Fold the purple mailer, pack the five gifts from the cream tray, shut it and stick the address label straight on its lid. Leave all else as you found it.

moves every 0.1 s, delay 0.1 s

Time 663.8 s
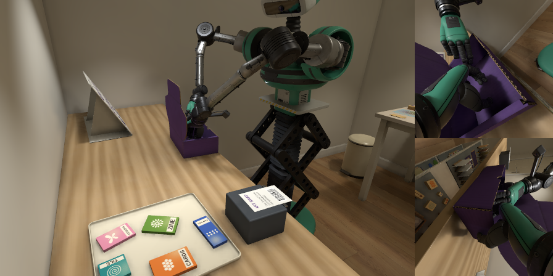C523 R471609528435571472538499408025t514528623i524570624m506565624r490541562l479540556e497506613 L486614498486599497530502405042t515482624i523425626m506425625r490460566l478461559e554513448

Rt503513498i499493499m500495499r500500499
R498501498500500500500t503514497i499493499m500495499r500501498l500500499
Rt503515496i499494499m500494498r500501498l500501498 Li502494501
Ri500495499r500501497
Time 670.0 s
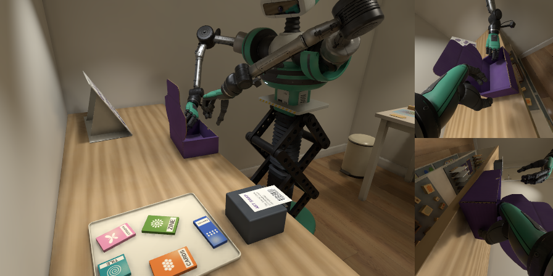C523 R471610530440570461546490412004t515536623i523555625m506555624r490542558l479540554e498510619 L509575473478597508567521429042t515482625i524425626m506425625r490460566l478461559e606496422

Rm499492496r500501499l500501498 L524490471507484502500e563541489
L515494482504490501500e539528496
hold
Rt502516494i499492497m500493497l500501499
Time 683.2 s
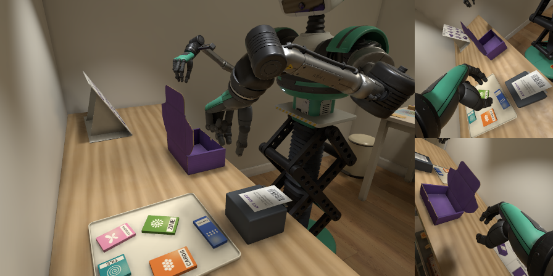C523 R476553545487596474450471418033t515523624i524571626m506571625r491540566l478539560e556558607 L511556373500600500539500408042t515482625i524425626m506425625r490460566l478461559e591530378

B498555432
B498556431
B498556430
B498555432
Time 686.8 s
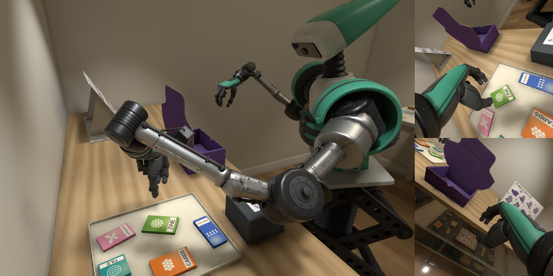C523 R521583547477596483418471450033t515523624i524571626m506571625r491540566l478539560e615596564 L472587378500600500492500400042t515482625i524425626m506425625r490460566l478461559e540576348

hold
hold
hold
hold
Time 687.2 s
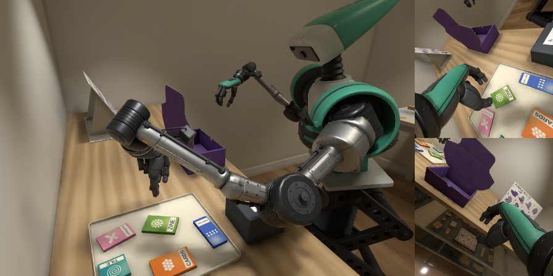C523 R521583547476596483418471450033t515523624i524571626m506571625r491540566l478539560e615596564 L473586378499600500492499400042t515482625i524425626m506425625r490460566l478461559e540576348

L499501500e501496497
Le504489491
Le506483486
Le507482486
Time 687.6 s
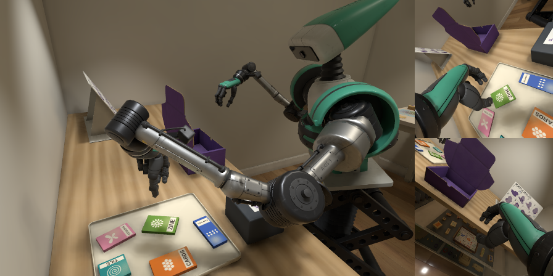C523 R521583547477596483418471450033t515523624i524571626m506571625r491540566l478539560e615596564 L473586378500600499492499400042t515482625i524425626m506425625r490460566l478461559e541572345

L500500499e507482488
Le506482490
Le506482491
Le505483492
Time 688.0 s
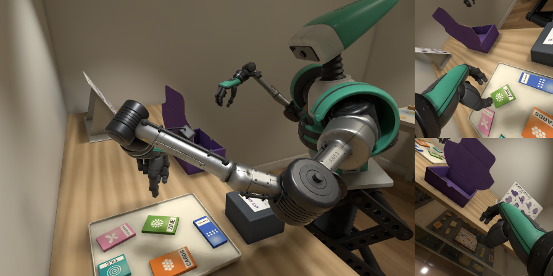C523 R521583547477596483418471450033t515523624i524571626m506571625r491540566l478539560e615596564 L473586378500600499492499400042t515482625i524425626m506425625r490460566l478461559e544564340

L500500499e505484493
Le503485495
Le504485496
Le505484496
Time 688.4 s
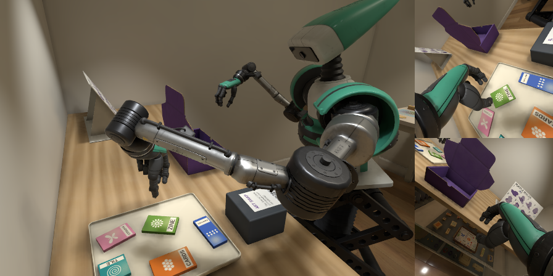C523 R521583547477596483418471450033t515523624i524571626m506571625r491540566l478539560e615596564 L473586378500600500492500400042t515482625i524425626m506425625r490460566l478461559e545557338

L501500499e503485497
Le502488498
hold
Le502495499
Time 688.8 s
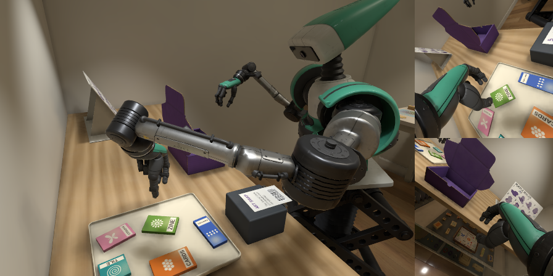C523 R521583547477596483418471450033t515523624i524571626m506571625r491540566l478539560e615596564 L473586378500600500492500400042t515482625i524425626m506425625r490460566l478461559e546552337

hold
L500499500
hold
L500501500t500501500i500499500m500499501
L500513499t500507500i500493500m500493501
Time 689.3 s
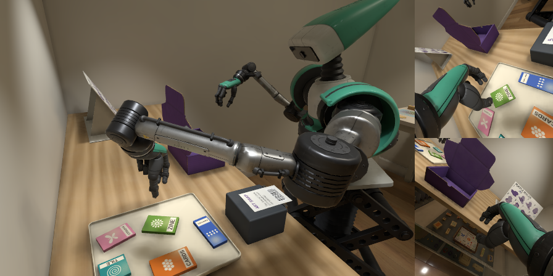C523 R521583547477596483418471450033t515523624i524571626m506571625r491540566l478539560e615596564 L473586378500600500492500400042t515482625i524425626m506425625r490460566l478461559e547552337

L500529499t500512500i500488500m500488500
L500538498t500515500i500485500m500485500
L500539497
L500535498m500495500
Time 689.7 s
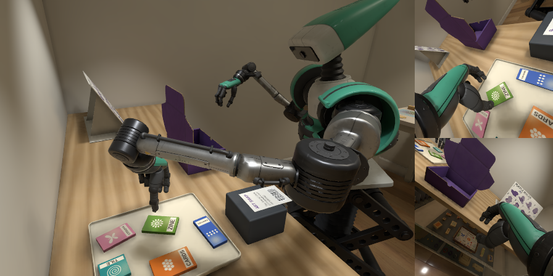C523 R521583547477596483418471450033t515523624i524571626m506571625r491540566l478539560e615596564 L472599377500600500492500400069t515495625i524411626m506411626r490460566l478461559e547556336

L500530499
L500524500
L501518500
L501514500
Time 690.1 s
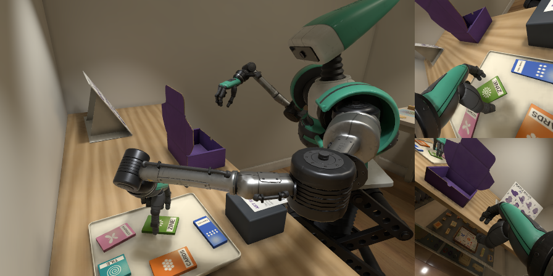C523 R521583547477596483418471450033t515523624i524571626m506571625r491540566l478539560e615596564 L472611377500600500492500400075t515498625i524408626m506408626r490460566l478461559e547559337

L500511499e500499500
L500507499
L500505499499500500500
hold
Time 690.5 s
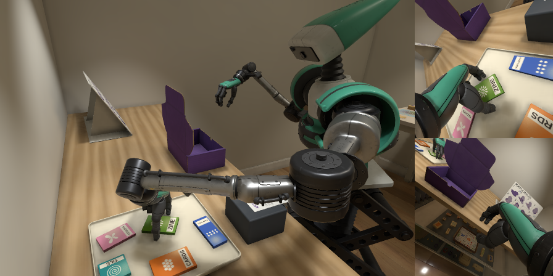C523 R521583547476596483418471450033t515523624i524571626m506571625r491540566l478539560e615596564 L472614377499600501492501400075t515498625i524408626m506409625r490460566l478461559e547559337

L500504499
Lm500502501
L500503499t500495500i500506500m500508501
L500501499t500490500i500511500m500512501
L500500499t500490499m500512500
Lt500490500i500510500m500512500
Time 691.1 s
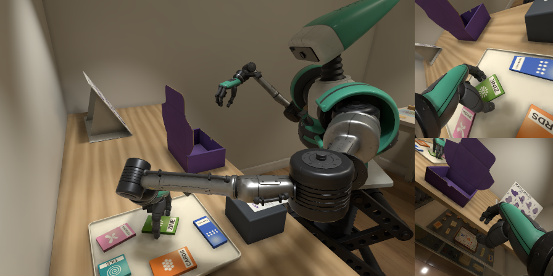C523 R521583547477596483418471450033t515523624i524571626m506571625r491540566l478539560e615596564 L472614377500600501492501400056t515489624i524418626m506419625r490460566l478461559e547559337

Lt500491500i500504500m500505500
Lt500502500i500505500m500499500
Lt500498499i500501499m500502499
Lt501493499i500503499m500505499r500500498l501500498
Lt501490499r500500497
Lt501490500i500504500m500506500l501500497
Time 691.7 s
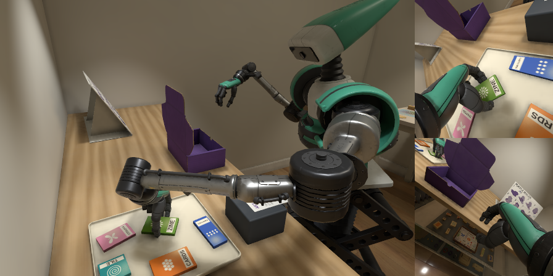C523 R521583547477596483418471450033t515523624i524571626m506571625r491540566l478539560e615596564 L472614377500600500492500400054t515489624i524420625m506420625r490460565l479461558e547559337

Li500505500m500506499r500500497
Lr500500497l500500498
Ll500500498
L501493500i499504500r500500497l500500498
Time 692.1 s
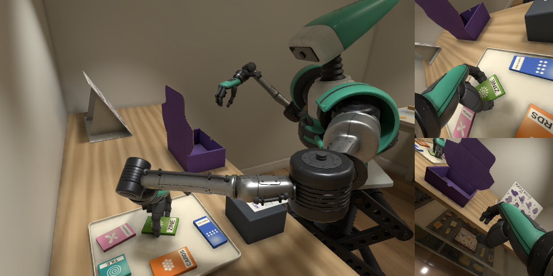C523 R521583547477596483418471450033t515523624i524571626m506571625r491540566l478539560e615596564 L472614377500600500492500400054t515489624i524420625m507420625r491460561l479461556e547558337

L501483501
L504470506500497500500t500490499i499504499r500499497l500499498
L509460513500495500500t500494499i500505499m500505500l500499498
L514458520500494500500t499501500i501500500m500499501r499500503l500500502
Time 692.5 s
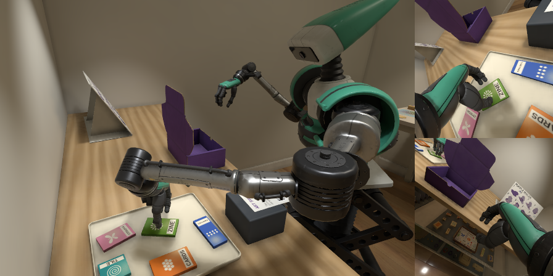C523 R521583547477596483418471450033t515523624i524571626m506571625r491540566l478539560e615596564 L474605379500600500495500400039t516479624i523425625m506426624r491460558l479460553e550556335

L515467521501494500500t500500501i500500501m500499501r499500508l500501507
L509483513t499503501i500499501r500500505l500501504
Lr500500502l500500502
Lr500500502l500500501
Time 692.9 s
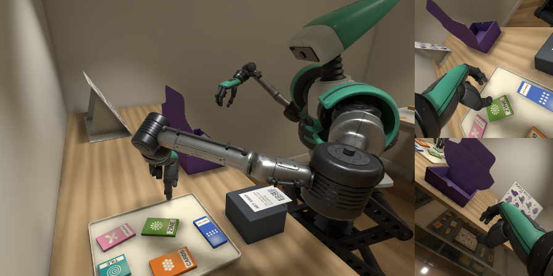C523 R521583547477596483418471450033t515523624i524571626m506571625r491540566l478539560e615596564 L479594385500600500501500400039t515480625i523425625m506425625r490460564l478461558e553554333

L500501499500500500500t500503500i500498500m500498500
L498505496500501500500t500508500i500492500m500492500
L496509492t500513500i500487500m500487500l501500501
L495512490501502500500t500516500i500485500m500485500
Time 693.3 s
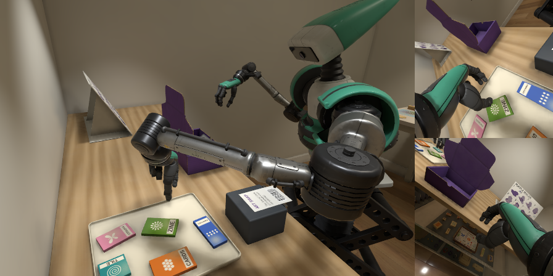C523 R521583547477596483418471450033t515523624i524571626m506571625r491540566l478539560e615596564 L478595384500600500501500400050t515485625i523420626m506421625r490460566l478461559e552555333

L494513489t500511500
L494512490500502500500
L495511490500502500500
L495512490501502500500
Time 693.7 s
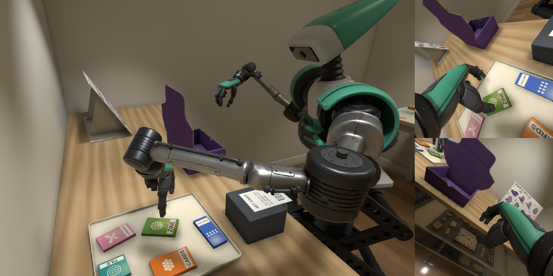C523 R521583547477596483418471450033t515523624i524571626m506571625r491540566l478539560e615596564 L475601379500600501497501400075t515498625i523408626m507408625r490460566l479461560e551556334

L495513490
L495514491500501500500
L496515493500502500500
L498517496
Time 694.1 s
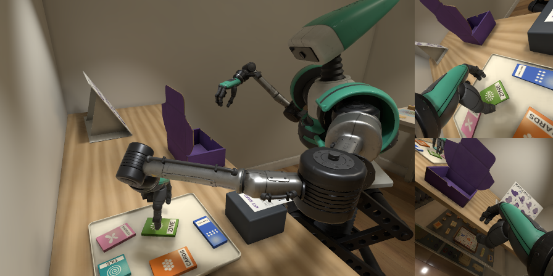C523 R521583547477596483418471450033t515523624i524571626m506571625r491540566l478539560e615596564 L473606376500600502496502400076t515499625i523408626m507408625r490460566l479461560e549558335

L500518498
L500516500
L501512500
L501507500
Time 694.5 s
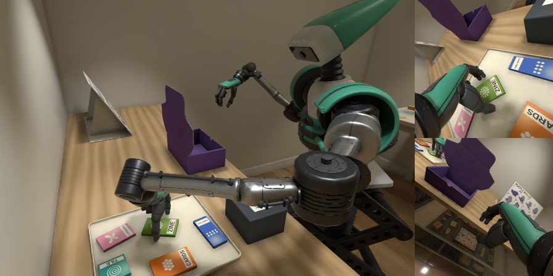C523 R521583547477596483418471450033t515523624i524571626m506571625r491540566l478539560e615596564 L473613375500600502495502400076t515499625i523408626m507408625r490460566l479461560e549560336

hold
hold
hold
L500502499t501495500i500505500m500506500
L500501499t501490500i500510500m500511500
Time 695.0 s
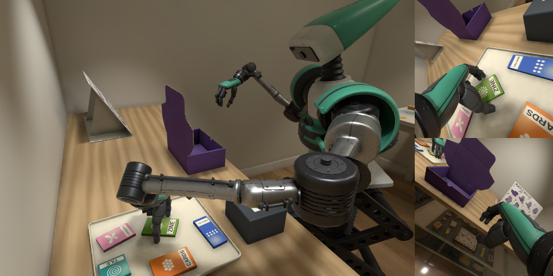C523 R521583547477596483418471450033t515523624i524571626m506571625r491540566l478539560e615596564 L473614375500600502495502400073t515498624i523411626m506410625r490460566l479461560e549560336

Lt500489500i500511500m500512500
Lt500488500i500511500m500511500
Lt500489500i500505500m500505500
Lt500496500i500505500m500501500
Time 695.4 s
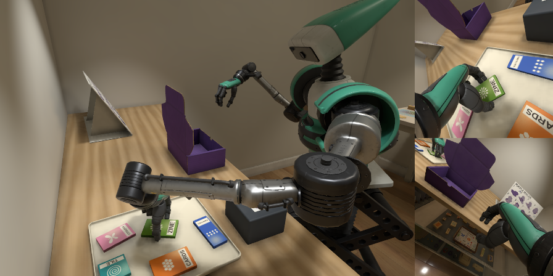C523 R521583547477596483418471450033t515523624i524571626m506571625r491540566l478539560e615596564 L473614375500600502495502400055t515491625i524421626m506420625r490460566l479461560e549560336

Li500501500m500502500
Lt501491499i500503499m500504499r500500497l500500498
Lt501487499i500505499m500506498
Lr500500497l501500497
Lt501485499i499507500m500508499r500500497l501500497
hold
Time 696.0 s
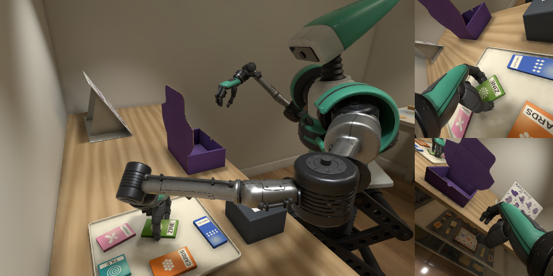C523 R521583547477596483418471450033t515523624i524571626m506571625r491540566l478539560e615596564 L473614375500600502495502400054t515491624i524421625m507422625r490460563l479461557e549560336

L500501501r500500497l500500498
L500497500r500500497l500500498
L500493500
L500489500i500506499r500499497l500499498
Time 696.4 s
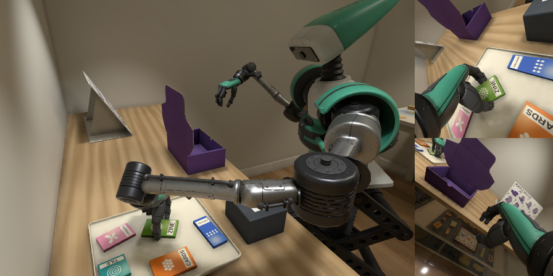C523 R521583547477596483418471450033t515523624i524571626m506571625r491540566l478539560e615596564 L473613375500600502495502400053t515491624i523422626m507422625r490460559l479461554e549560336

L500489500
L500493500
Lr500499499l500499499
hold
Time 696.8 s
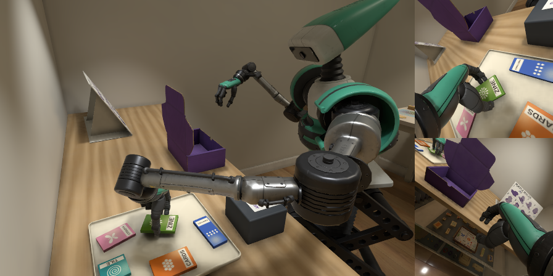C523 R521583547477596483418471450033t515523624i524571626m506571625r491540566l478539560e615596564 L473610375500600502495502400053t515491624i524422625m507422625r490458556l478458551e549559335

hold
Lr499499499l500499499
hold
L501499501
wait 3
L506483509500498500500
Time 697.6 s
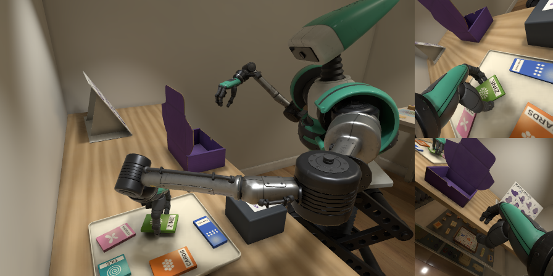C523 R521583547477596483418471450033t515523624i524571626m506571625r491540566l478539560e615596564 L473610375500600502495502400053t515491624i524422625m507422625r490458556l478458551e549559335

L513468518500495500500e512488491
L519463521500494500500
L522468522501494500500
L528475525501494500500
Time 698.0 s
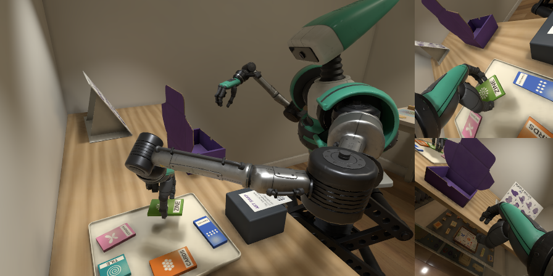C523 R521583547477596483418471450033t515523624i524571626m506571625r491540566l478539560e615596564 L479598382500600502502502400053t515491624i524422625m507422625r490458556l478458551e555555331

L534482527501493499500
L540487529501492499500
L543491530501491500500
L543492532501491500500
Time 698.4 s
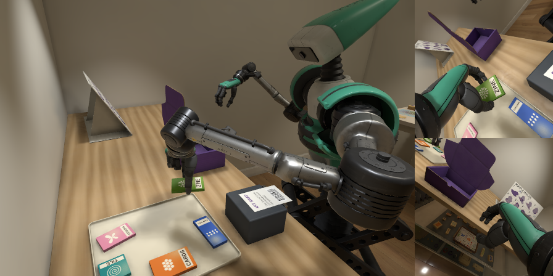C523 R521583547477596483418471450033t515523624i524571626m506571625r491540566l478539560e615596564 L494591394500600502513502401053t515491624i524422625m507422625r490458556l478458551e567553326

L541493534501491500500
L534494538501491499500
L527495543501491499500
L518496548501491499500
